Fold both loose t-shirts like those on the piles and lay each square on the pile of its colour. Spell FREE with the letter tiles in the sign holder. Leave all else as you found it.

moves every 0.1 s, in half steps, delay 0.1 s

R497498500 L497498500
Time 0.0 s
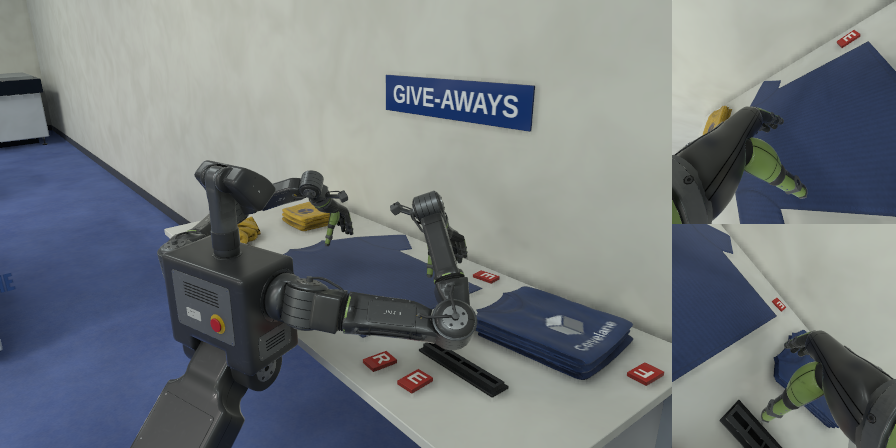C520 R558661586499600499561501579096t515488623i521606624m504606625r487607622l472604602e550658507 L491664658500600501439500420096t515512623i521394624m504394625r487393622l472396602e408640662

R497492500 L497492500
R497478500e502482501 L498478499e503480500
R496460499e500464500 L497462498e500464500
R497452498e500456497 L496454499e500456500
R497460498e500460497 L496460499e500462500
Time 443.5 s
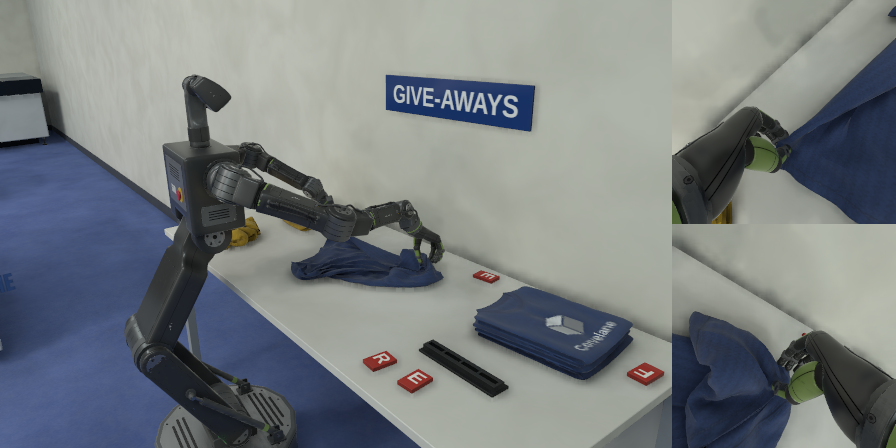C520 R565700685500600500593500538025t515527625i521567625m504567625r487568621l472569609e491639619 L490704777497600498415496448000t516453621i521442626m505445624r488450622l472447610e404625790

Rt500497500i500503500m500503500r500502500l501503500
R497498500
Rl500502500
hold
Rt500497500i500502500m500502500r500503500l500503500
R497492500
R497488500i500503500m500503500r500503500
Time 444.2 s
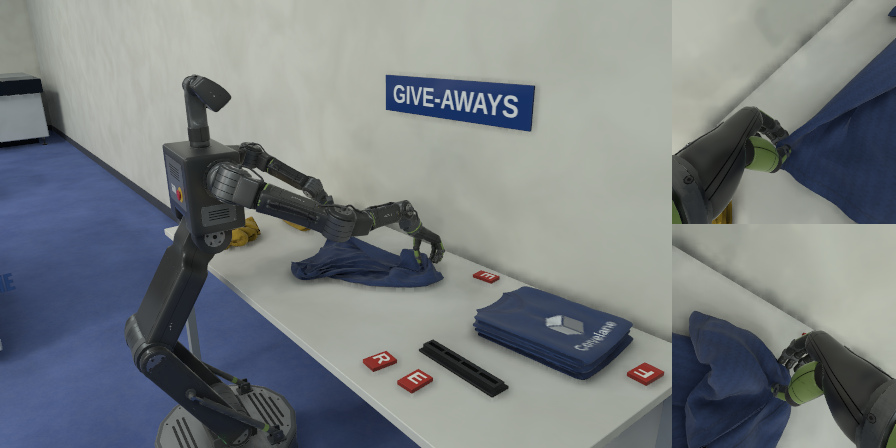C520 R565700685500600500593500537031t515524625i521570625m504570625r487570621l472573609e491639619 L490704777497600498415496448000t516453621i521442626m505445624r488450622l472447610e404625790

R498480503t501497500i500503500m500503500r500503500l500503500
R496472505
R495466506t500495500i500504500m500504500r500504500l500504500
R495466506t500497500i500503500m500503500l500502500e506482505
R496468509502498501500t500495500i500505500m500505500r501505500l500504500
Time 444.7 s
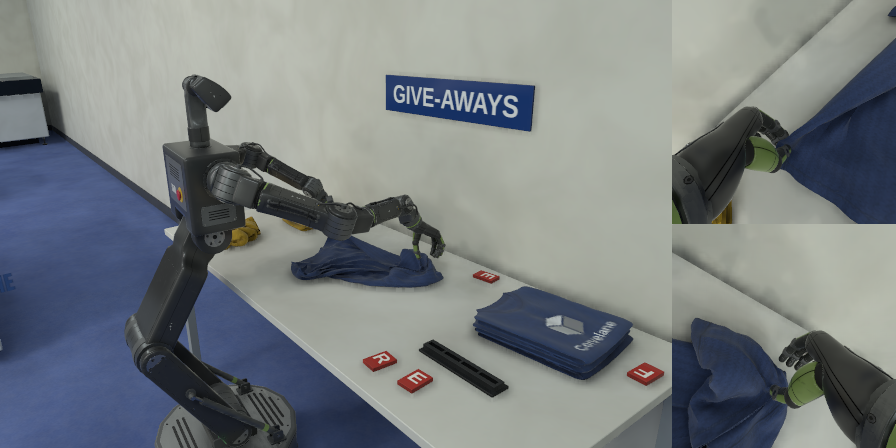C520 R564695686500600500593500537041t515519625i521575625m504575626r487575621l473578609e491637619 L490704777497600498415496448000t516453621i521442626m505445624r488450622l472447610e404625790

R495470511
R490474517501496498500r500502500
R487476525500490497500
R484478535501486496500
R481480543502486497500
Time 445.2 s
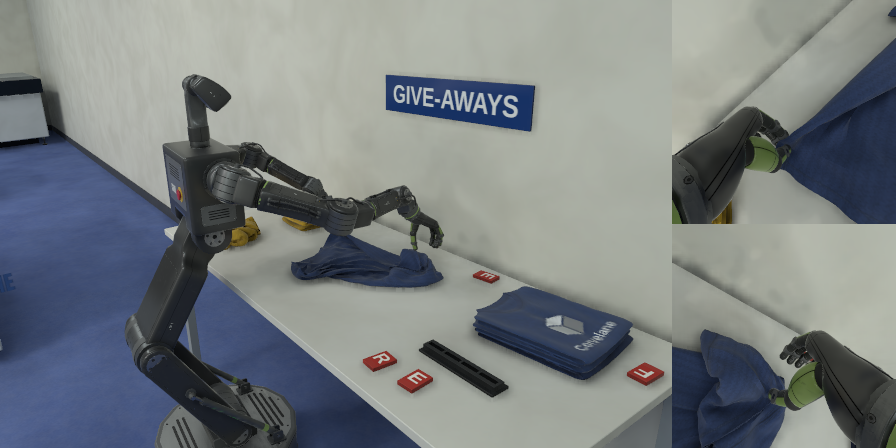C520 R563688690501600500591499541050t515514625i521579625m504580626r487580621l473581609e492634619 L490704777497600498415496448000t516453621i521442626m505445624r488450622l472447610e404625790

R478482546502486497500
R476482547502486497500
R478486541502486497500
R482488531502486497500
R489492519
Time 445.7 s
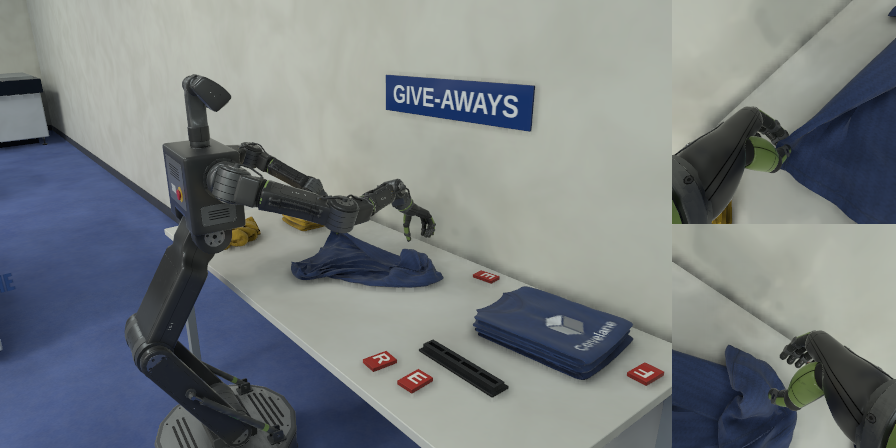C520 R558684702504600503585496553050t515514625i521579625m504580626r487580621l473581609e493634624 L490704777497600498415496448000t516453621i521442626m505445624r488450622l472447610e404625790

hold
R498498499500500500500
hold
hold
R498496499
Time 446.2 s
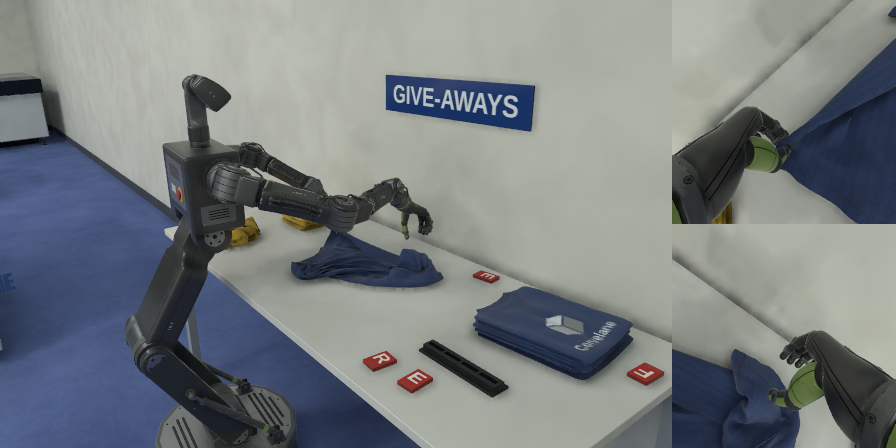C520 R557683704504600503583495556050t515514625i521579625m504580626r487580621l473581609e493634625 L490704777497600498415496448000t516453621i521442626m505445624r488450622l472447610e404625790

Re503498502 L498496499e503504500
Re503504502 Le502508501
R497496498e503512502 Le499512502
Re503514502 L497494500e498514503
Re505518504 Le498516503
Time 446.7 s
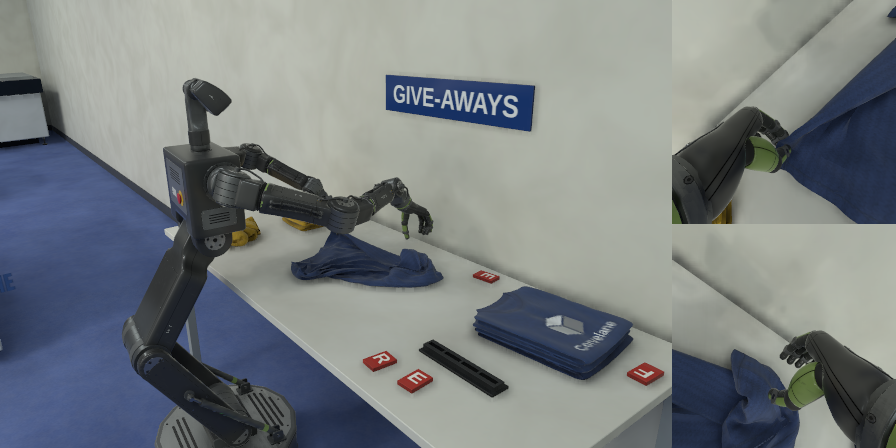C520 R557683704504600503583495556050t515514625i521579625m504580626r487580621l473581609e493635624 L490704776497600498415496448000t516453621i521442626m505445624r488450622l472447610e403627791

Re505522504 Le499518504
R497494500e504522505 Le499520504
Re504522505 Le498520503
Re504520505 Le498518503
R496500499e504522505 Le499520502
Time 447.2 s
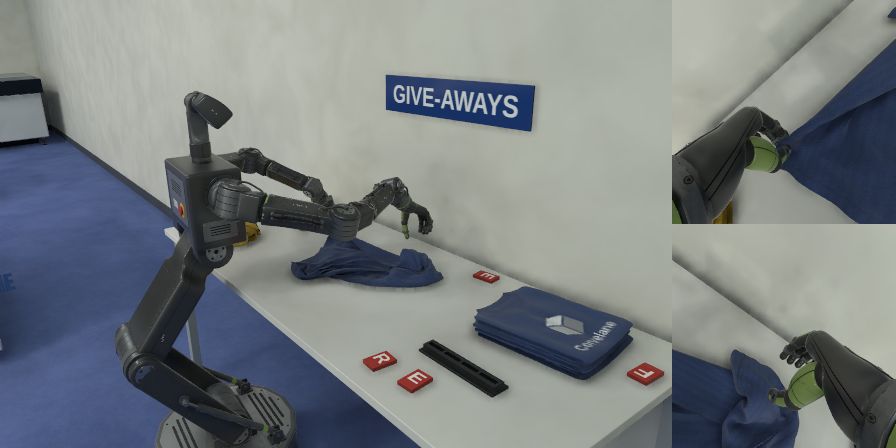C520 R557683704504600503583495556050t515514625i521579625m504580626r487580621l473581609e494640624 L490704776497600498415497448000t516453621i521442626m505445624r488450622l472447610e402631792

Re504520505 Le499518502
Re504520505 Le499518502
Re502522507 L498500499e498522503
Re502520507 Le499520502
Re502516507 Le500514500
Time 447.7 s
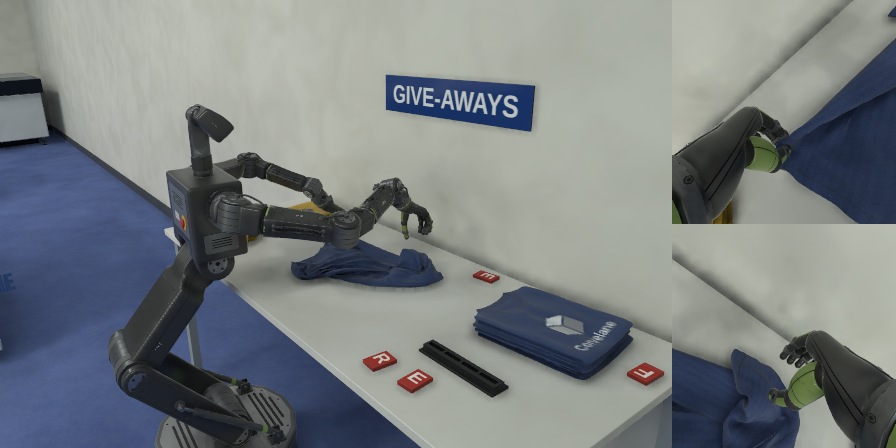C520 R557683704504600503583495556050t515514625i521579625m504580626r487580621l473581609e495646624 L490704776497600498415497448000t516453621i521442626m505445624r488450622l472447610e401636793

R498500499e501512506 L497500500e500512500
R497498500500498500500e501506506 Le500508500
hold
hold
R498498499
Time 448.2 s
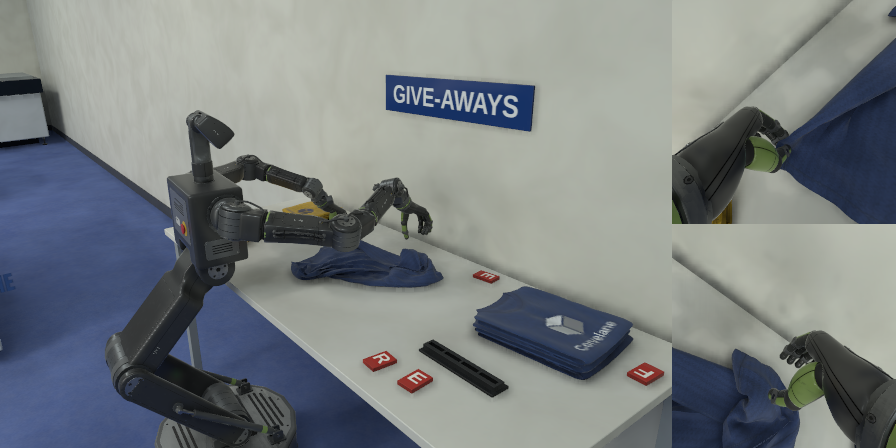C520 R557683704504600503582495556050t515514625i521579625m504580626r487580621l473581609e495649624 L490704777497600498415496448000t516453621i521442626m505445624r488450622l472447610e400639794

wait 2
R498508516t500501500i500499500m500499500r500499500
R500516534497500500500t500502500r500498500l500499500
R500524550496500502500t500507500i500497500m500498500
R501526556498500503500t500502500m500497500r500498500l500498500
R500530557t500506499i500496500m500497499
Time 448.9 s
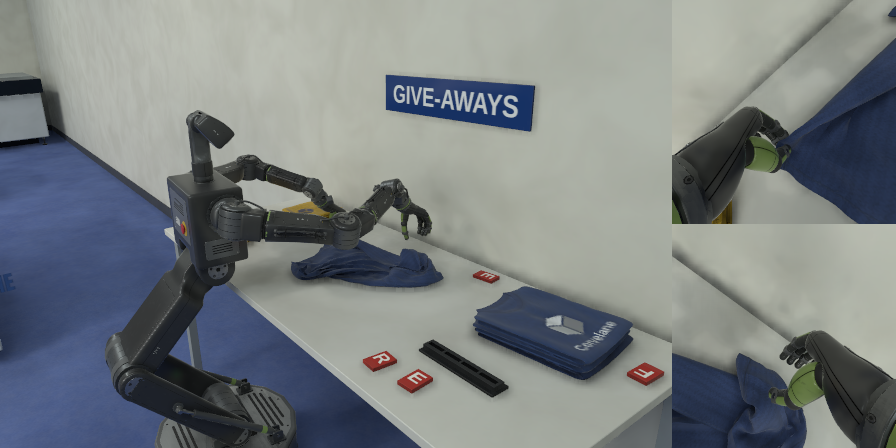C520 R557686711503600502582497557046t515517625i521578625m504578626r487578621l473581609e495649632 L490704777497600498415496448000t516453621i521442626m505445624r488450622l472447610e400639794

R501532553499502502500t500501500i500499500m500499500r500498500l500498500
R500532540499502502500t500499500i500499500m500499500
R501530528499500502500
R501530516499500502500
R500530507
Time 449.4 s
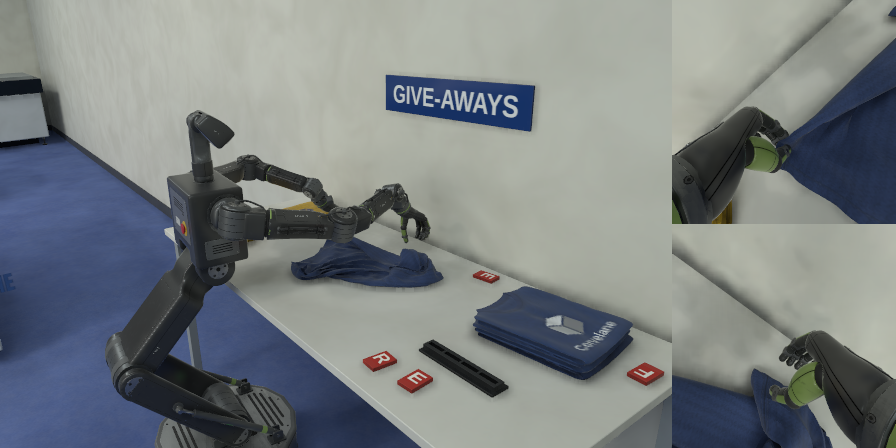C520 R558695723500600500583500556041t515519624i521575625m504576625r487576622l472578609e493651647 L490705777497600498415496448000t516453621i521442626m505445624r488450622l472447610e400639794

R502532501
R500532500499500502500
R500532500
R499532502
R497530500499500502500
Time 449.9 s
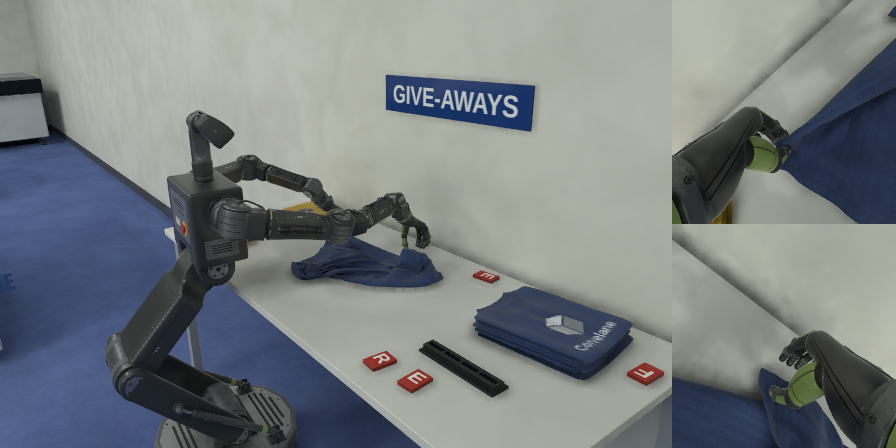C520 R559704725499600499583502556042t515519624i521575625m504575625r487576622l472578609e491654652 L490704777497600498415496448000t516453621i521442626m505445624r488450622l472447610e400639794

R498524499
R498518499
R498514499
R498508499
hold
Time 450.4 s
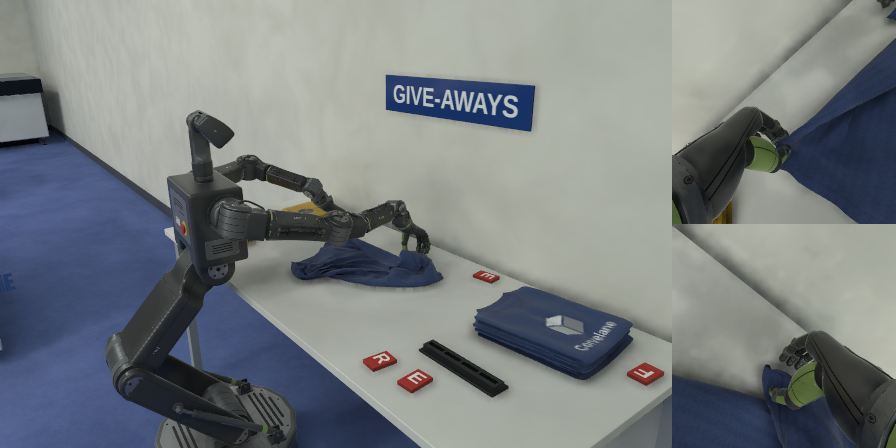C520 R559711725498600498583503556042t515518624i521575625m504575625r487576622l472578609e489656655 L490704777497600498415496448000t516453621i521442626m505445624r488450622l472447610e400639794

R497498498499500502500
hold
hold
hold
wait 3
R498502496
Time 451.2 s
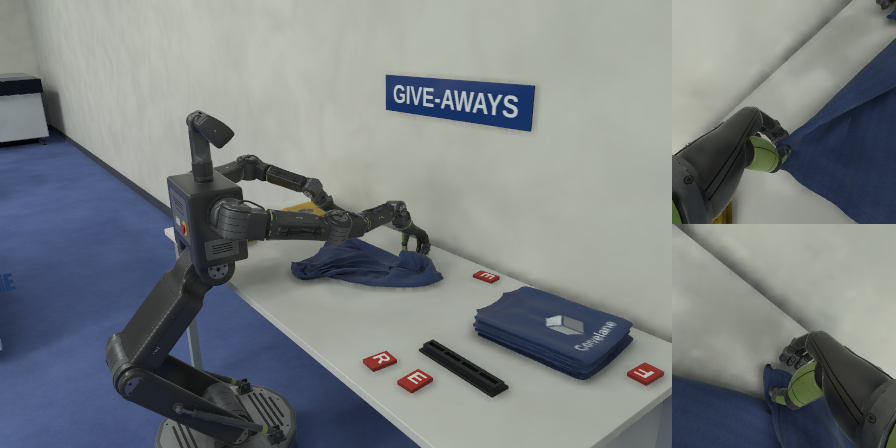C520 R559711725497600498583504556042t515518624i521575625m504575625r487576622l472578609e489656656 L490705777497600498415496448000t516453621i521442626m505445624r488450622l472447610e400639794

R498504496
hold
hold
hold
R498500499t500499500
hold
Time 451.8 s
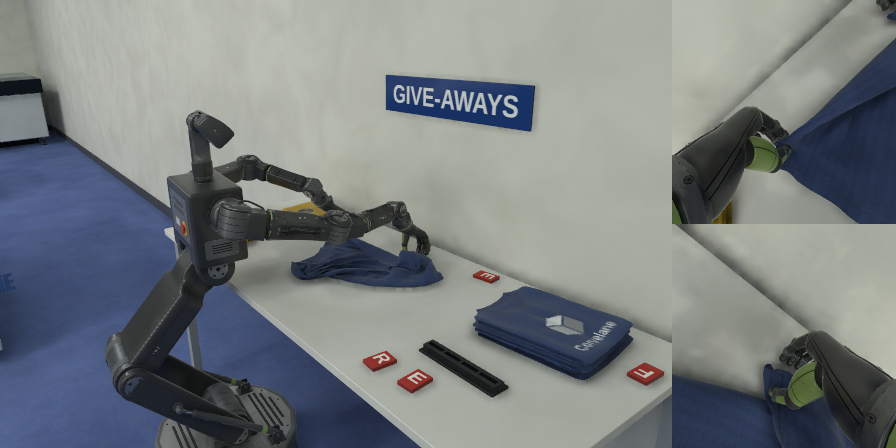C520 R559712725497600498583504556042t515519624i521575625m504575625r487576622l472578609e489656656 L490704777497600498415496448000t516453621i521442626m505445624r488450622l472447610e400639794

R497500498
hold
R498502496
R497504498
R497504498
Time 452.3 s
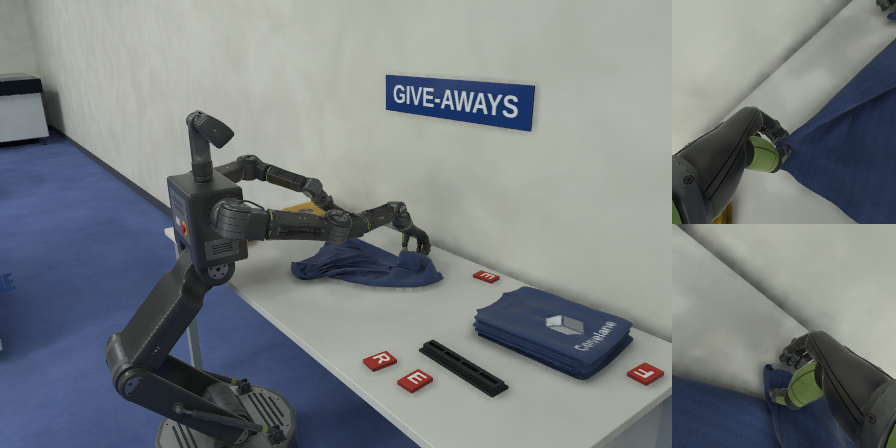C520 R559712725497600498583504556042t515518624i521575625m504575625r487576622l472578609e488656657 L490704777497600498415496448000t516453621i521442626m505445624r488450622l472447610e400639794

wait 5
Rt500500501
hold
hold
hold
hold
Rt501502500r500495500l500495500
Rt501507499i500497500m500499500r500494500l500494500
Rt500504499i500496500m500495500r500497500l500497500
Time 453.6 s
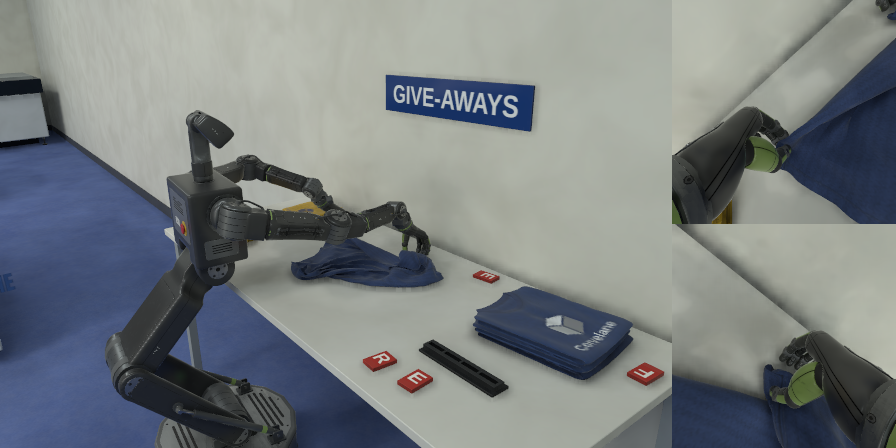C520 R559712725497600498583504556041t515519625i521575625m504575625r487575622l472577609e488656657 L490704777497600498415496448000t516453621i521442626m505445624r488450622l472447610e400639794

Rt501511498i500495499m500497499r500498500l500497500
Rt500501500i500498500m500497500r500501500l500500499
Rt501510498i500495499m500498499r500496500l500496500
Rt500500501i500498501m500497501r500498500l500499500
Rt501510498i500496499m500498499r500496500l500496500
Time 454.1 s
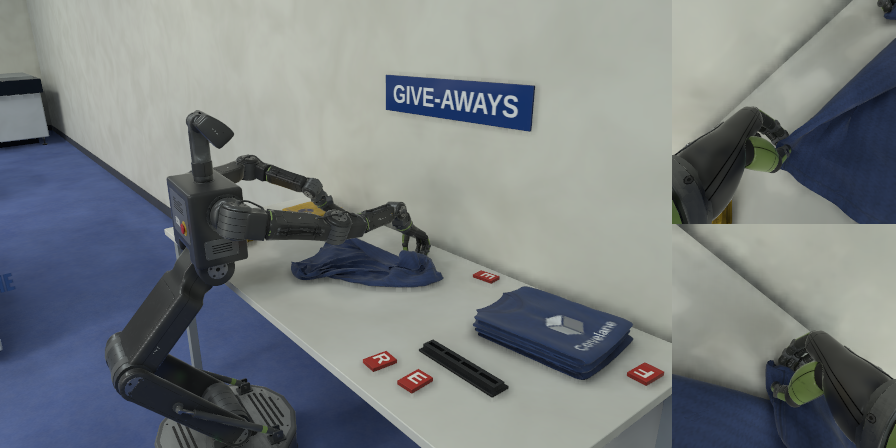C520 R559712725497600498583504556029t515526624i521569625m504571625r487570622l472572609e488656657 L490704777497600498415496448000t516453621i521442626m505445624r488450622l472447610e400639794

Rt502521493i500489497m500494498r500497500l500497500
Rt503524492i500487496m500493498r500496500l500496500
Rt502516494r500497500l500497500
Rt501507498i499494499m500496500r500497500l500497500
Rt500503500i499496500r500497500l500497500
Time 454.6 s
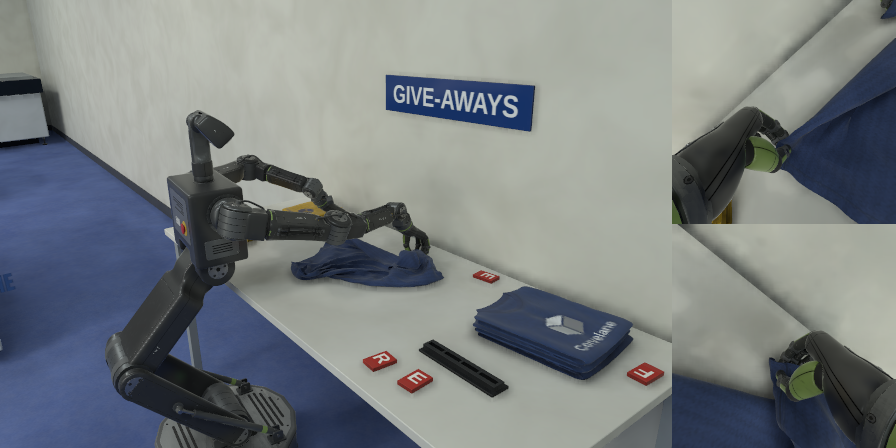C520 R559713725497600498583504556004t516544619i521560623m504564623r487564622l472566609e488656657 L490705777497600498415496448000t516453621i521442626m505445624r488450622l472447610e400639794

Rt500499501i500498500m500499500r500497500l500497500
Rt500499501m500498500r500496500l500497500
Rt500497501i500499500m500499500l500497500
R497500498t500499501i500498500
Rt501506498i500494498m500497499
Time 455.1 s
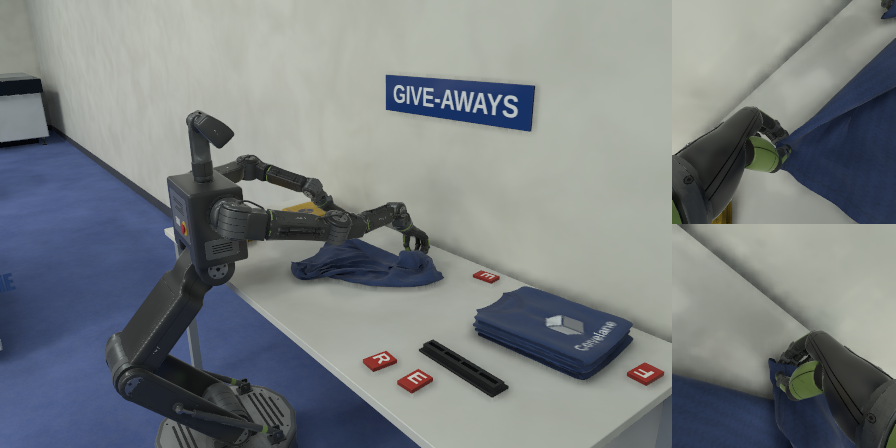C520 R559713725497600498583504556005t516541621i521560624m504563624r487559622l472561609e488656657 L490704777497600498415496448000t516453621i521442626m505445624r488450622l472447610e400639794

Rt502516493i500489496m500494498
Rt504527485i499483493m501490497r500499500
Rt504529483i499481492m501490496
Rt504531482i499480492m501489496r500499500l500499500
Rt504531481i498479491r500498500l500498500
Rt504532480i496478490m500487495r500497500l500497500
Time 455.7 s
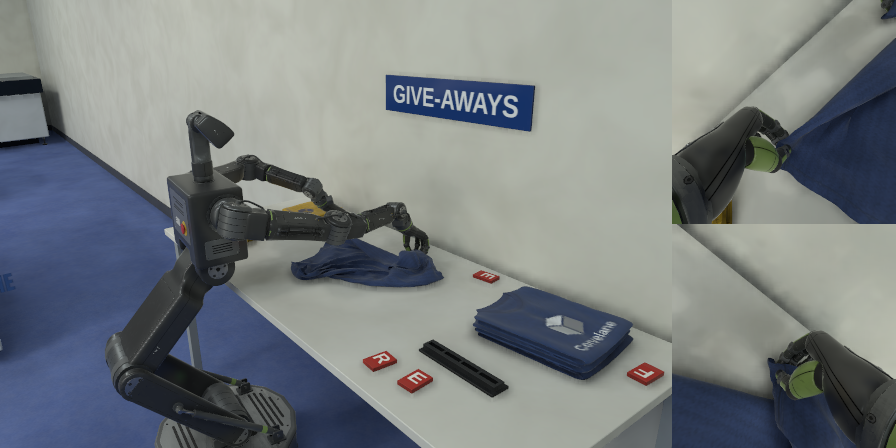C520 R559713725497600498583504556001t517544620i523559624m504561624r487558622l472560609e488656657 L490704777497600498415496448000t516453621i521442626m505445624r488450622l472447610e400639794

Ri498477490
Rt505532480i499476490r500498500
Rt504533479m501486494r500498500l500499500
Rl500498500
Ri499475489r500498500
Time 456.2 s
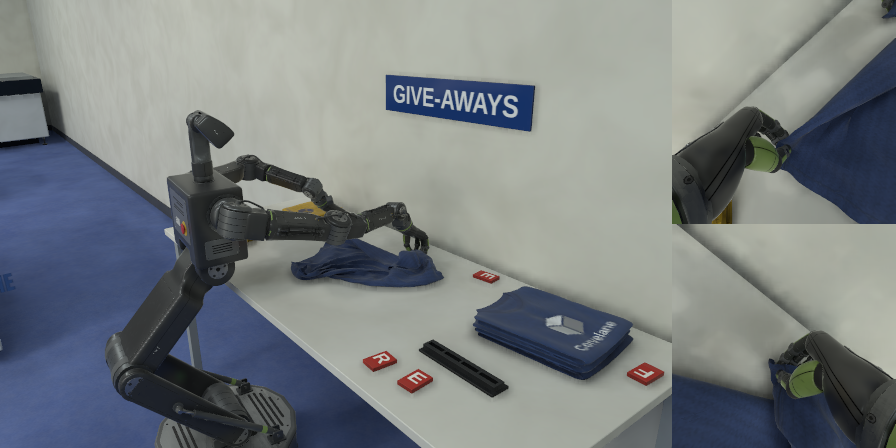C520 R559713725497600498583504556000t516545621i520559625m504560625r487555622l472557609e488656657 L490704777497600498415496448000t516453621i521442626m505445624r488450622l472447610e400639794

Rt506534479
Rm500486494
Ri498475488
Rt505535478i498474488m501485494r500499499l500499500
R498500496 L498496499
R496490495502500497500r500499500 L498490499501500498500
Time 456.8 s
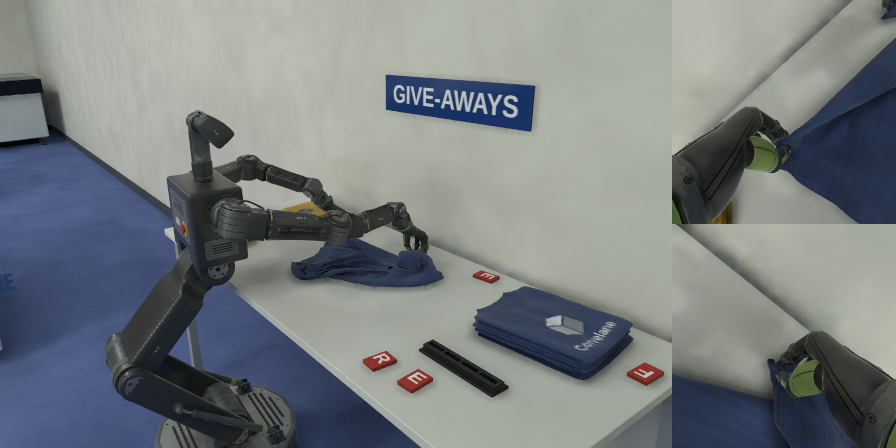C520 R559713725497600498583503556000t516545622i521559626m504560625r487553622l472555609e488656657 L490704777497600498415496448000t516453621i521442626m505445624r488450622l472447610e400639794

R496480492502500494500i499473487m501485493r500498500l501499500 L497482500502500497500
R495470489504500495500t506536477 L496476499504500495500
R494460491504500495500 L494474501504500495500
R494456491505500494500e514486468 L496470502502500497500
R495454489505500494500 L496468502502500497500
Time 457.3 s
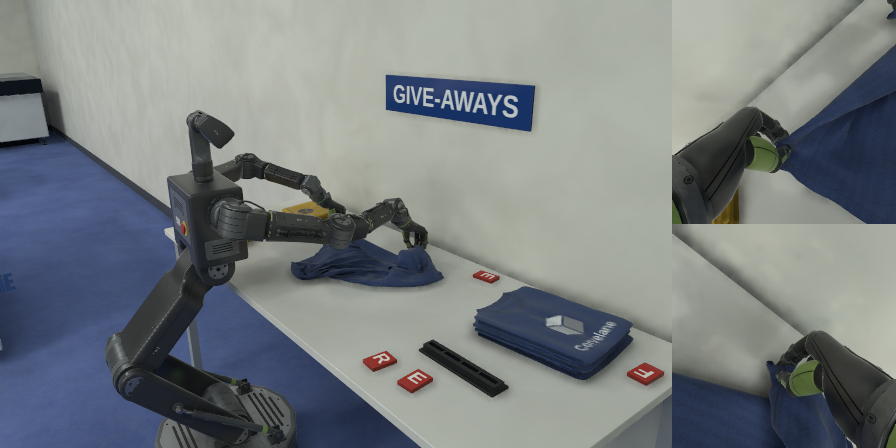C520 R559706724502600500583498556000t516545622i520559626m504559626r487551622l473554609e491656650 L489700777500600500415500448000t516453621i521442626m505445624r488450622l472447610e399637794

R495454486504500495500 L494468501502500497500
R495452486504500495500 L495466504504500495500
R495452486504500495500 L495464504504500495500
R495452484504500495500 L493464502e490478503
R495452484504500495500 L492462504502500494500
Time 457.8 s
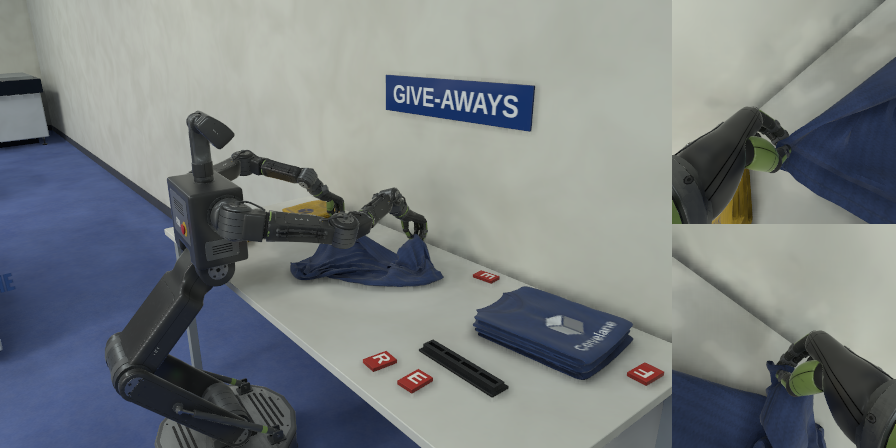C520 R558694721507600504582492556000t516545622i520559626m504560626r487551622l473554609e494653641 L488691778504600503415505448000t516453621i521442626m505445624r488450622l472447610e396634796

R495450479505502494500 L491460506504500491500
R495450474505502494500 L490456507506498492500
R493448470505502494500 L488454509506498492500
R492448464505502494500 L486452509506498492500
R491446461505502494500m501484493 L486450509506498492500
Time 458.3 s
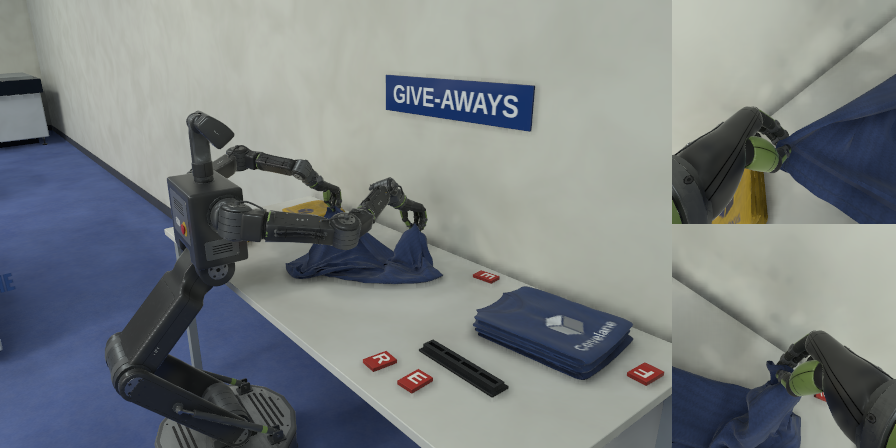C520 R557681715513599508583484554000t516545622i520559626m504560626r487551622l473554609e495650631 L486680781511599507416513447000t516453621i521442626m505445624r488450622l472447610e391630797

R492444460505502494500 L485448511506498492500
R494444458505502494500l500499500e499482457 L483446513506498492500
R492442457503502492500i499472487e498480456 L483446513504498491500
R492442457503502492500m500484492e496480458 L483444513504498491500
R491444458505502494500 L482444511506498492500
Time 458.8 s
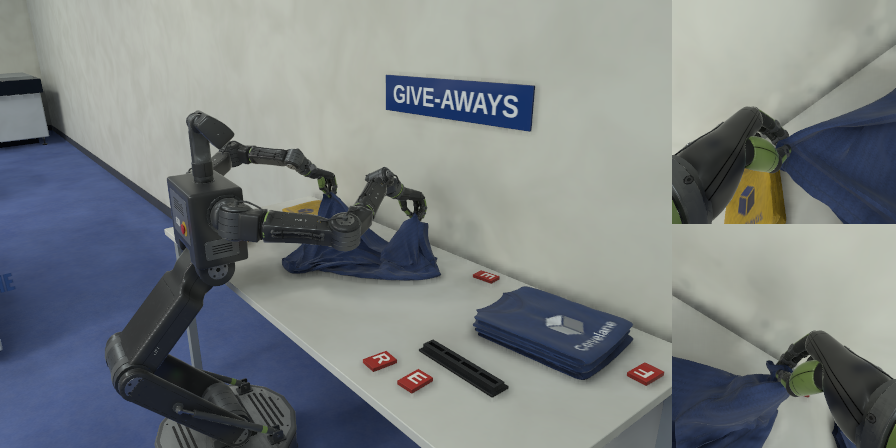C520 R556667704520597512582476552000t516545622i521559626m505559627r487551622l473553609e495646619 L483666784519598512418522447000t516453621i521442626m505445624r488450622l472447610e385626799

R491442458505502494500t505537476r500499500 L483442510506498492500e479478502
R491442461505502494500 L485444511506498492500e480478500
R492442464506502492500 L485446511506498492500
R490442466504500491500 L483444510506498492500
R490440466504500491500 L483440510507498490500
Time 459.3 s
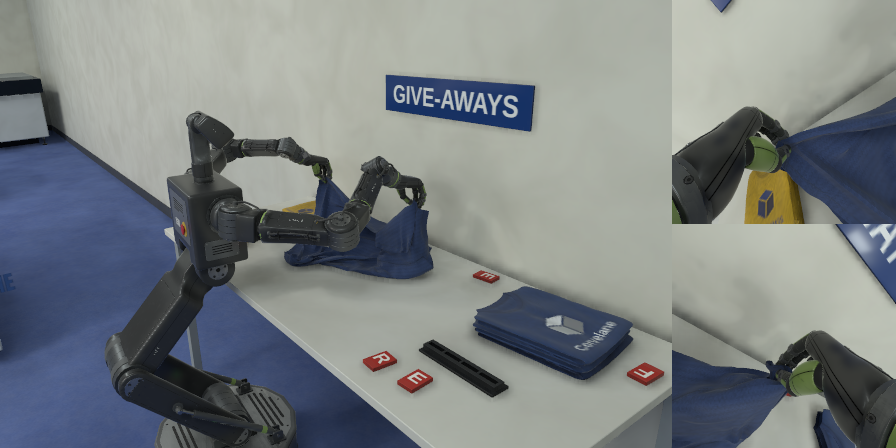C520 R555652694527595516581468549000t516545622i522559626m504559626r487551622l473553609e494641608 L479652787525595518421531447000t516453621i521442626m505445624r488450622l472447610e379621799

R489436467504502491500 L482438507507498490500
R488432466506502492500 L482434507507498490500
R489430465506502492500 L482432507506498492500e482478497
R489430465505502489500 L482430507507498490500
R489432467505500489500 L481430506507498490500
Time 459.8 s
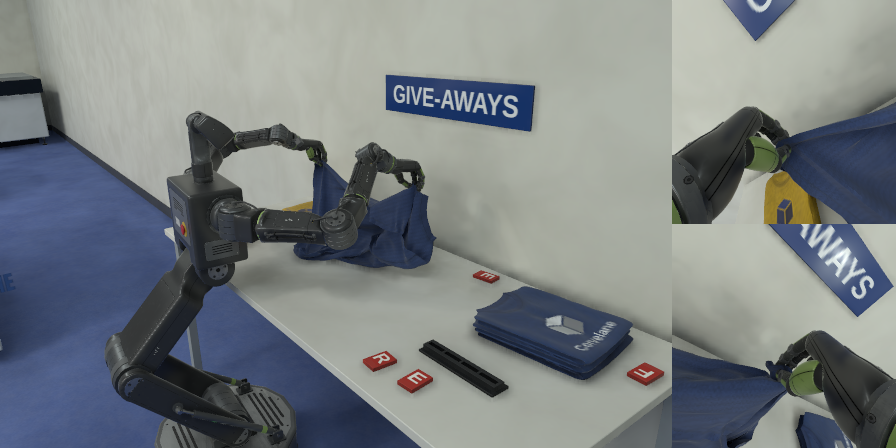C520 R553634685536591520579459546000t516545622i522559626m504559626r487550622l473553609e492637601 L475634790533591524425541448000t516453621i521442626m505445624r488450622l472447610e373617799

R488432469505500489500e491476481 L481432506507498490500
R490436470504502491500 L482436507507498490500
R489440472504502491500 L482438507507498490500
R491448476506502492500 L484446505506498492500
R491452478507502490500 L485452504505496489500
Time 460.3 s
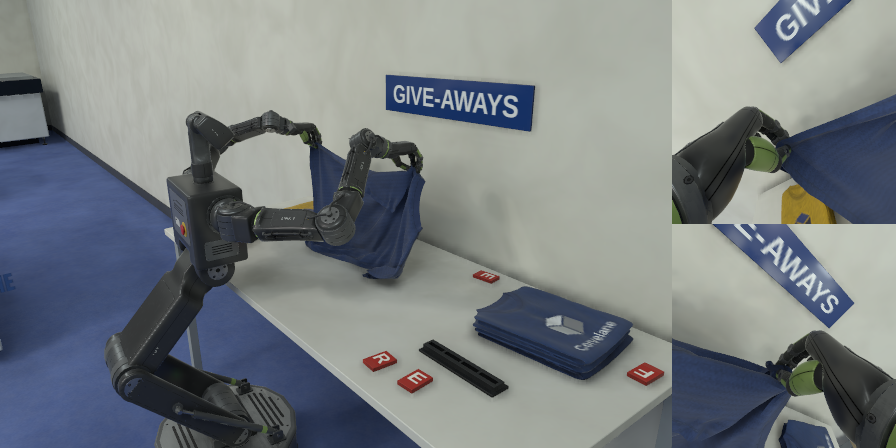C520 R551617677544586524575450543000t516545622i522559626m504559626r487550622l473553609e489632596 L471617792540586531430551449000t516453621i521442626m505445624r488450622l472447610e370613798

R491460481505500489500 L489460502507496490500e490486497
R493470485504500491500 L490468500506498492500
R494482491 L493482500504500495500
R497492498502500497500
hold
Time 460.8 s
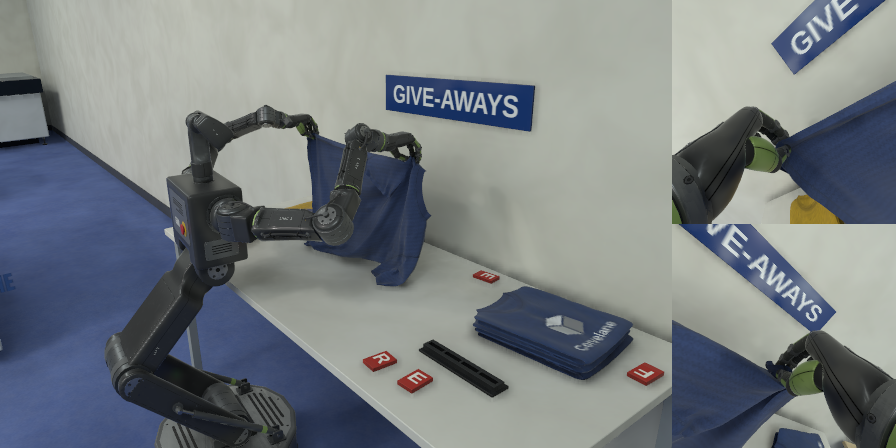C520 R550610674550582528572443540000t516545622i522559626m504559626r487550622l473553609e488631593 L469609792545582535435557450000t516453621i521442626m505445624r488450622l472447610e368611798

hold
hold
hold
L497498500
hold
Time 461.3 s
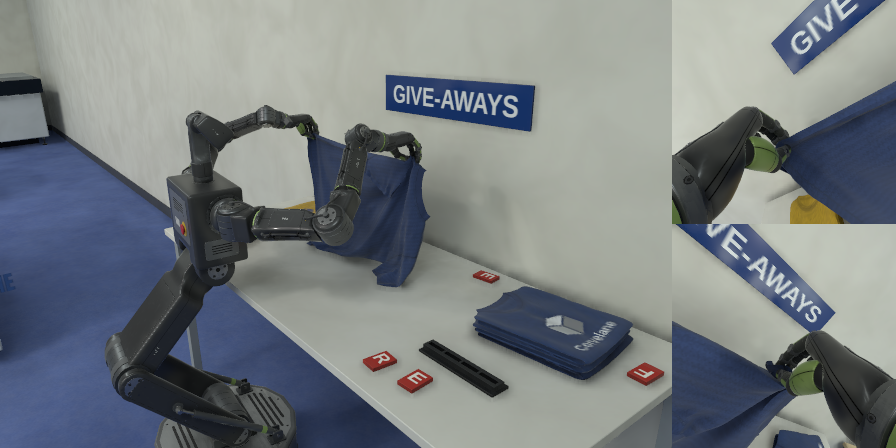C520 R550610674550582528571442540000t516545622i522559626m504559626r487550622l473553609e488631593 L469610792545582535435557450000t516453621i521442626m505445624r488450622l472447610e368611798

L496498502
hold
hold
hold
hold
hold
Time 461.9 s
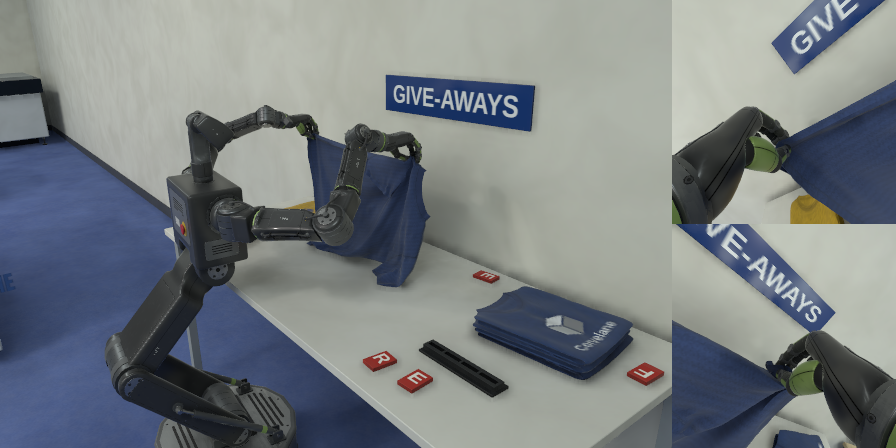C520 R550610674550582528571442540000t516545622i522559626m504559626r487550622l473553609e488631593 L469610793545582535435557450000t516453621i521442626m505445624r488450622l472447610e367611798

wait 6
R489496487 L499496504
R480494473 L503494510
R473492463 L506492512
R470490460 L507490515
R471490459 L507490518
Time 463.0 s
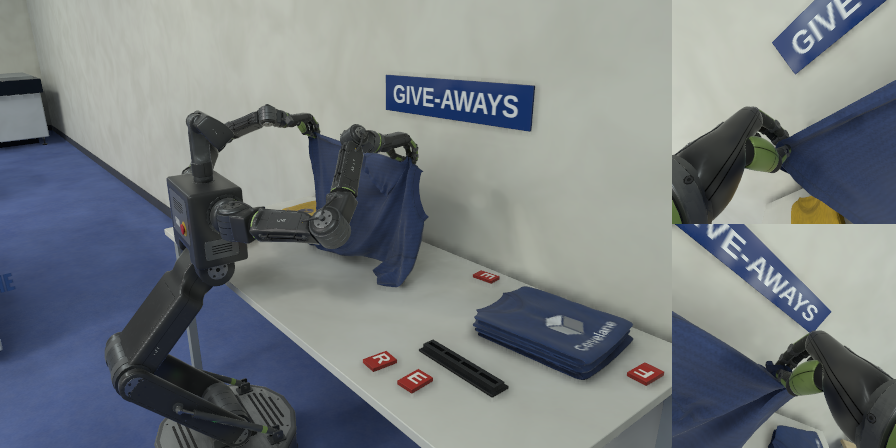C520 R546609668551581528571442540000t516545622i522559626m504559626r487550622l473553609e486631589 L470609795545582535434557450000t516453621i521442626m505445624r488450622l472447610e368611798

R471492459 L507490518
R476492465 L505492516
R481492471 L502494514
R489494482
hold
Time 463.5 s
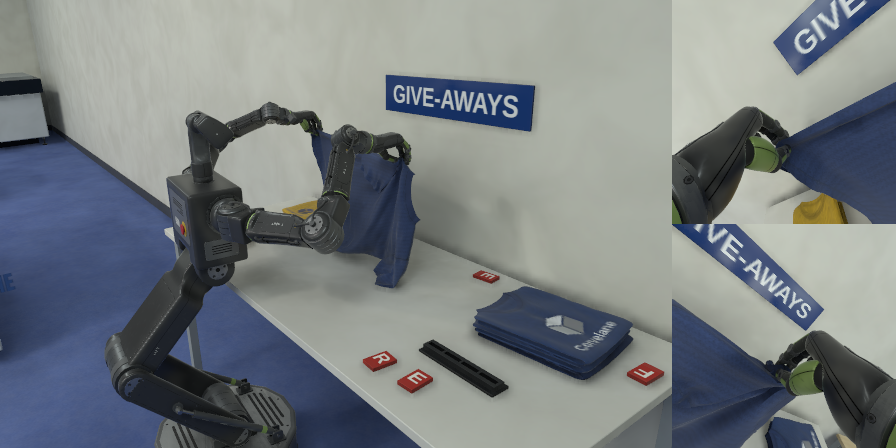C520 R540607660550582529571442540000t517546622i522560626m504558626r487550622l473553609e481632582 L473607798545582535434557451000t516453621i522442626m505445624r488450622l472447610e369611798

Ri497471486
hold
R501498496498502499500
hold
hold
